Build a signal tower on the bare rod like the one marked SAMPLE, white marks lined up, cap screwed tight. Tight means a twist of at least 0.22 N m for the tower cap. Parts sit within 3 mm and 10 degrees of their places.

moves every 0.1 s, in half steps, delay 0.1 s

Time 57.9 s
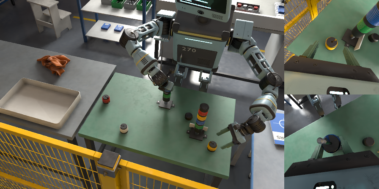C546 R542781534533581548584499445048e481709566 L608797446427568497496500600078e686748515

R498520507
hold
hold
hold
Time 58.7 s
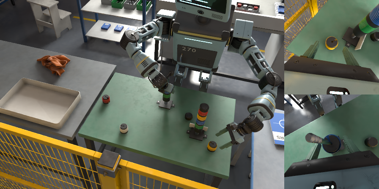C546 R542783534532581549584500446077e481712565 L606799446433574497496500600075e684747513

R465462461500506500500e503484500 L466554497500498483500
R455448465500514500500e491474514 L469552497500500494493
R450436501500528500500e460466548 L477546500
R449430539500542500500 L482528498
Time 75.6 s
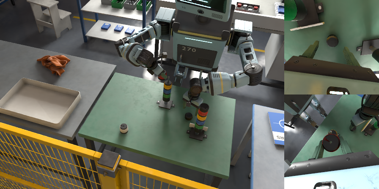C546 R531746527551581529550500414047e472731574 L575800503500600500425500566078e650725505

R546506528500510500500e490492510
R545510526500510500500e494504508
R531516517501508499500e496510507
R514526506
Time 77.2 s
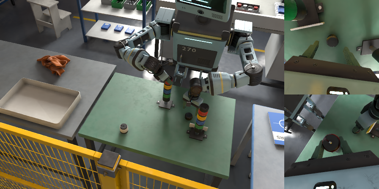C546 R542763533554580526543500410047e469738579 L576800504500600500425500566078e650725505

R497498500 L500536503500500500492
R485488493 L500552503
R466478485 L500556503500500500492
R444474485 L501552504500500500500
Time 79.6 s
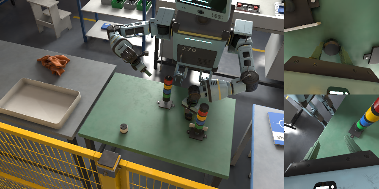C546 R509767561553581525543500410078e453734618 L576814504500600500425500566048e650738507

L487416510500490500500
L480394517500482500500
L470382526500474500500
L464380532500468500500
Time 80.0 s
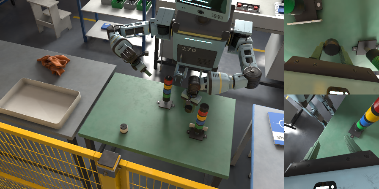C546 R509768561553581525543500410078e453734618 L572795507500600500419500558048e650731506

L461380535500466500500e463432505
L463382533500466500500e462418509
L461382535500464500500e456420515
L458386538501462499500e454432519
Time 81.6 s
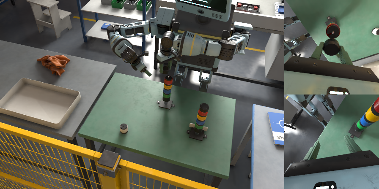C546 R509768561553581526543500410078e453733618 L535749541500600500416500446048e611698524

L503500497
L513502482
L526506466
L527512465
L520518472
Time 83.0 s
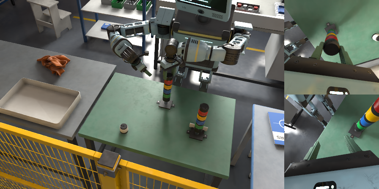C546 R509768561553581526543500410078e453733618 L541755533500600500416500446048e616701519

L499506501501608499500
L499504501501610499500
L499506501501610499500
L499506501501610499500
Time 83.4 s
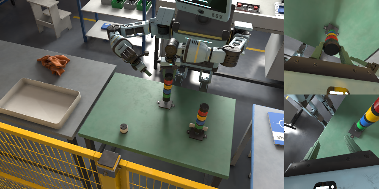C546 R509768561553581526543500410078e453733618 L541755533500600500401500515048e616704518

L499506501501610499500
L499506501500610497500
L499506501500610497500
L499506501499612499500
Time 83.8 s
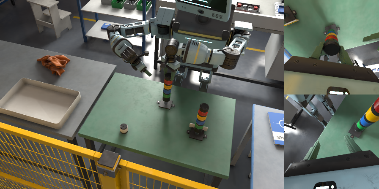C546 R509768561553581526543500410078e453733618 L540755533500600500443500582048e616707517

L499506501499612499500
L499506501499610499500
L499506501499610499500
L499506501499610499500
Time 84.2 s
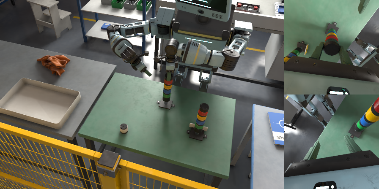C546 R509768561553581526543500410078e453733618 L540755533500600500521500598048e616709517

L499506501500610500500
L499506501500610500500
L499506501500610500500
L499506501500610500500
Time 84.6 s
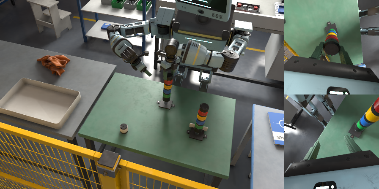C546 R509768561553581525543500410078e453733618 L541755533500600500585500552048e615711517

L499506501501610499500
L499506501500612497500
L499506501500610497500
L499506501500610497500
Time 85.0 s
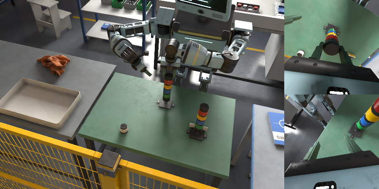C546 R509768561553581525543500410078e453733618 L541755533499600500596501474048e615713517

L499506501500610497500
L499506501500610497500
L499506501499610499500
L499506501499604499500
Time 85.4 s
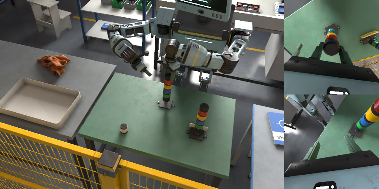C546 R509768561553581525543500410078e453733618 L541755533499600501547501412048e615714516

L499506501499566499500
L499504501499524499500
hold
hold
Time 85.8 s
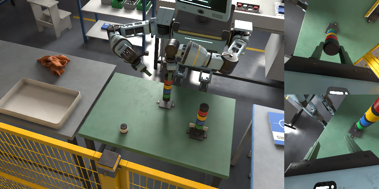C546 R509768561553581526543500410078e453733618 L541755533500600501501501400048e615715516

L500500500500500500500
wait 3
L499502501499486499511
L499504501499466499500
L499504501499436501500
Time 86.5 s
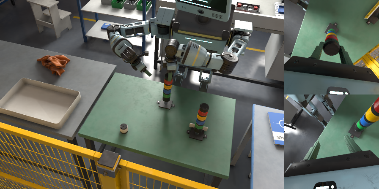C546 R509768561553581525543500410078e453733618 L541756533500600500508500400057e615715517

L499502499499410501500
L499500499500398500500
L500500500501394501500
L500500500500394503500
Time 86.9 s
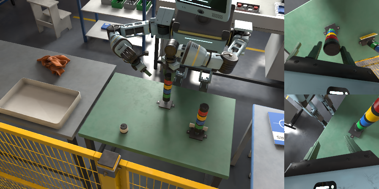C546 R509768561553581525543500410078e453733618 L540756533500600500568500427059e615714517

L500500500500394500500
L500500500500396500500
L500500500500394500500
L500500500500394500500
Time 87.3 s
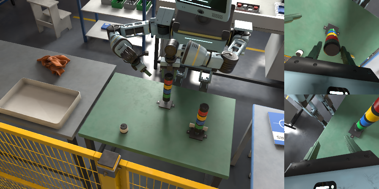C546 R509768561553581525543500410078e453733618 L540756533500600500600500497059e615713517

L500500500499396501500
L500500500499396501500
L500500500501396501500
L500500500501396501500
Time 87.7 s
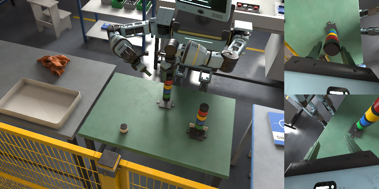C546 R509768561553581525543500410078e453733618 L540756533500600500573500568059e615712517

L500500500500394500500
L500500500499394501500
L500502500499394501500
L500500500500396500500
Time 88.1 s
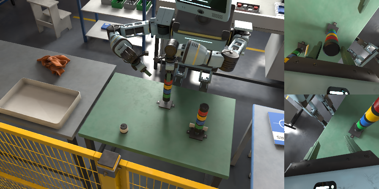C546 R509768561553581526543500410078e453733618 L540756533500600500503500600059e615710517

L500500500501396501500e501486501
L500500500500396500500
L501500499500394500500
L500500500499394501500
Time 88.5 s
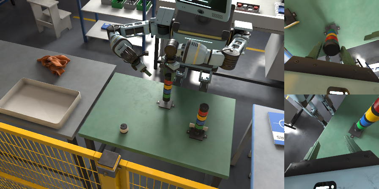C546 R509768561553581525543500410078e453733618 L540756533501600500431500573059e616708517

L500500500499394501500
L500500500500394500500
L500500500501396501500
L500500500501396501500
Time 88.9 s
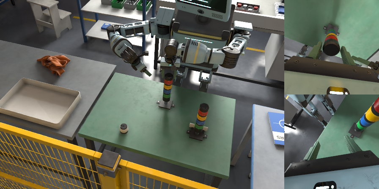C546 R509768561553581526543500410078e453733618 L540756533500600500400500502059e616706518

L500500500500394500495
L500498500500394500500
L500500500500402500500
L500500500500440500500
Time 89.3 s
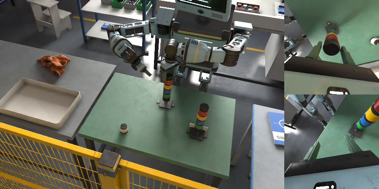C546 R509768561553581526543500410078e453733618 L540756533500600500427500431059e616703518

L500500500500478500500
hold
L500500500500500500480
hold
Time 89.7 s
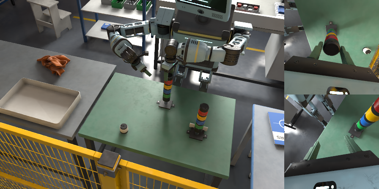C546 R509768561553581526543500410078e453733618 L540756533500600500441500419049e616702518

hold
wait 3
L500500500500546500500
L500500500500590500500
L500500500500606500500
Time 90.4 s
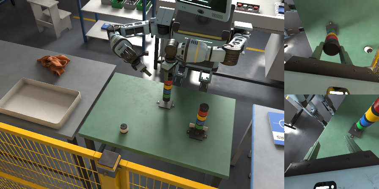C546 R509768561553581525543500410078e453733618 L540756533500600500431500428049e616702518

L500500500500608500500
L500500500500608500500
L499500499500608500500
L499500499499606499500
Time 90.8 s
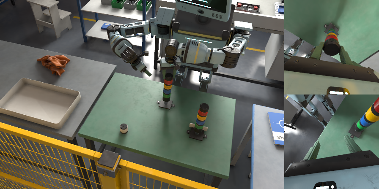C546 R509768561553581525543500410078e453733618 L541756533500600500400500500049e616706517

L499500499499608499500
L499500499499608499500
L497500500499608499500
L497500500499608499500
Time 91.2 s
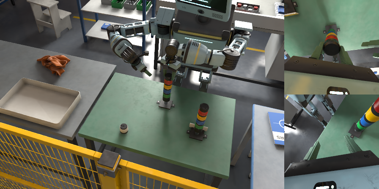C546 R509768561553581525543500410078e453733618 L541756533499600500430499571049e616708517

L497500500499608499500
L497500500499608499500
L497500500499608499500
L496500501497608500500
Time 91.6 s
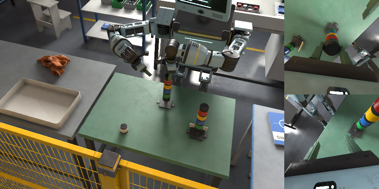C546 R509768561553581526543500410078e453733618 L541756533500600501503499600049e616710517

L496500501499608501500
L496500501499610501500
L497500503500610500500
L497500503500608500500
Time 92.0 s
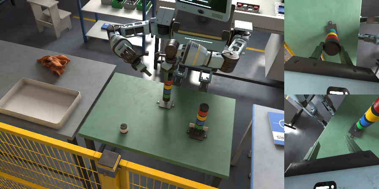C546 R509768561553581526543500410078e453733618 L541756533500600500575500567049e615712517

L497500503500608500500
L497500503500608500500
L497500503500608500500
L497500503500608500500
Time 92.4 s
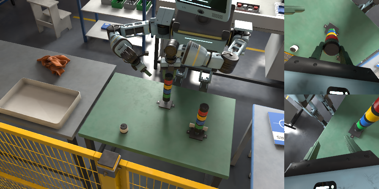C546 R509768561553581526543500410078e453733618 L541756533500600500600500492049e615713517

L500500503500610500500
L500500503500610497500
L500500503500608497500
L500500503499608499500
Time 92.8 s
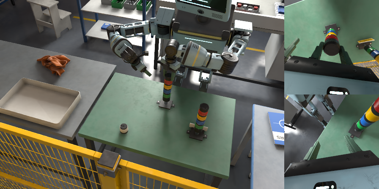C546 R509768561553581526543500410078e453733618 L540756533499600500563500422049e615715516

L500500503499602499500
L500500503499564499500
hold
hold
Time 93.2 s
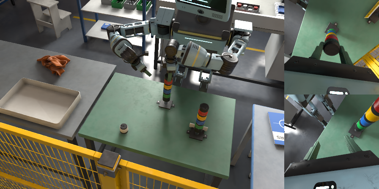C546 R509768561553581526543500410078e453733618 L540756533499600501501501400049e615715516

hold
L500500500499484499511
L500500500499464499500
L500500500500434500500
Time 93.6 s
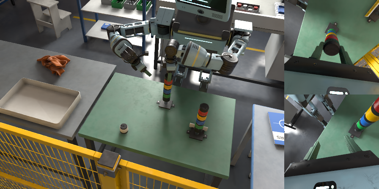C546 R509768561553581526543500410078e453733618 L540756533500600501503501400049e615715517

L500500500500408500500
R500500500 L500500500500398500500
L500500500499396501500
L500500500499394501500
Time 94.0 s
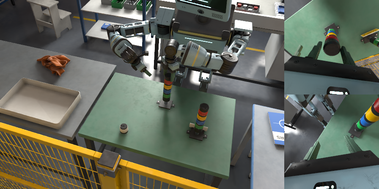C546 R509768561553581526543500410078e453733618 L540756533500600500560500420060e615715517

L500500500500394500500
L500500500501394501500
L500500500501394501500
L500500500500396500500
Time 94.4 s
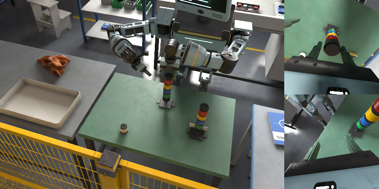C546 R509768561553581526543500410078e453733618 L540756533500600500599500487060e615714517

L500500500500394500500
L500500500499394501500
L500500500499396501500
L500500500500396500500
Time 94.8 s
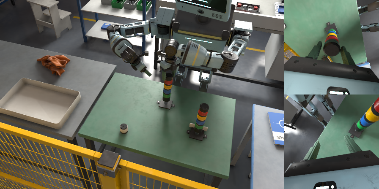C546 R509768561553581526543500410078e453733618 L540756533500600500579500561060e615712517

L500500500501396501500e503488500
L500500500500394503500
L501500499500394500500
L500498500500396500500
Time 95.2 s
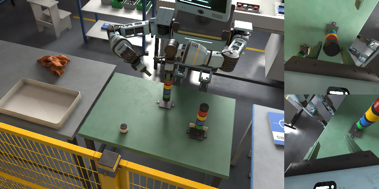C546 R509768561553581526543500410078e453734618 L540756533500600500513500599060e616710517

L500500500500396500500
L500500500500394500500
L500500500500394500500
L500500500499394501500
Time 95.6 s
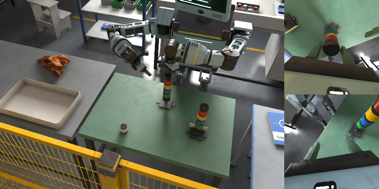C546 R509768561553581525543500410078e453734618 L540756533500600500439500579060e616709517

L500500500499396501500
L500500500500394500500
L500500500501394501500
L500500500501396501500
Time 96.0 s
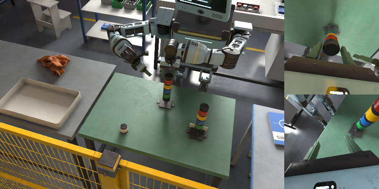C546 R509768561553581525543500410078e453734618 L540756533500600500401500512060e616706518

L500500500500396500495
L500500500500394500500
L500500500500400500500e503476506
L500500500500438500500
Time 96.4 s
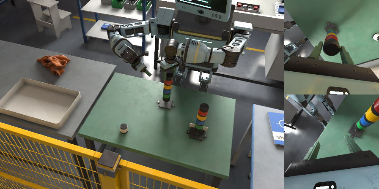C546 R509768561553581526543500410078e453734618 L540756533500600500421500438055e616704518

L500498500500478500500
hold
L500500500500500500480
L500500500
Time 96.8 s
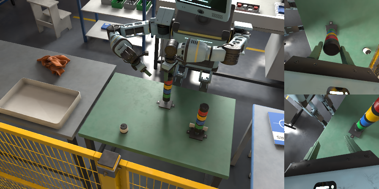C546 R509768561553581526543500410078e453733618 L540756533500600500442500419055e616701519

hold
hold
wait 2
L500500500500546500500
L500500500500590500500
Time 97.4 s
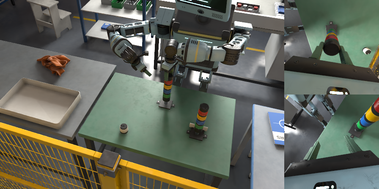C546 R509768561553581526543500410078e453733618 L540756533500600500442500419048e616701519

L500500500500606500500
L500500500500608500500
L499500499499608499500
L499500499499608499500
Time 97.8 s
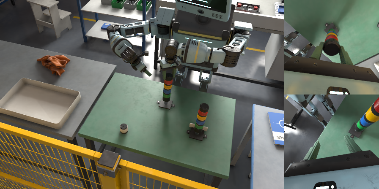C546 R509768561553581525543500410078e453733618 L540756533500600500402500479048e616704518

L499500499499608499500
L499500499499608499500
L499500499499608499500
L497500500499608499500
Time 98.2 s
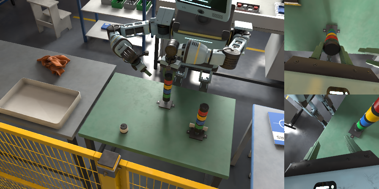C546 R509767561553581525543500410078e453733618 L541756533500600500417500556048e616707517

L497500500499608499500
L497500500499608499500
L497500500499608499500
L497500500499608499500
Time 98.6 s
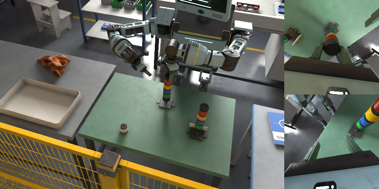C546 R509768561553581526543500410078e453733618 L541756533500600501483499599048e616710517

L496500501497610500500
L496500501499608501500
L496500501500608500500
L497500503500608500500
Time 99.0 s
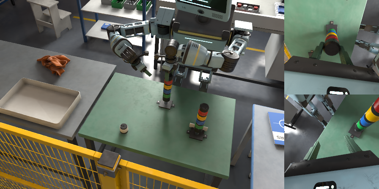C546 R509768561553581526543500410078e453733618 L541756533500600500560500580048e616711517

L497500503500610500500
L497500503500610500500
L497500503500608500500
L497500503500608500500
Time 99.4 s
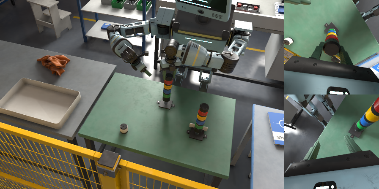C546 R509768561553581526543500410078e453733619 L541756533500600500599500512048e615713517

L499500504500608500500
L500500503500608497500
L500500503500608497500
L500500503500608497500
